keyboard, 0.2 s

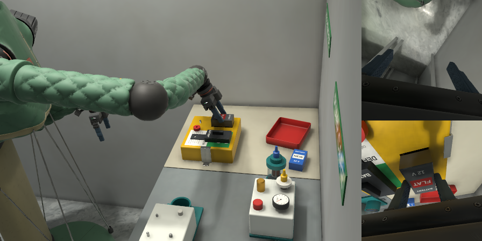R 71 865 1418, 42 90 -12, 27 0 96, 49. L -479 966 1548, 13 99 -7, 6 6 100, 110. Camera 1774, -6 52 85, 99 12 0

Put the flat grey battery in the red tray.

R> d16 r22 s3 q1 x10
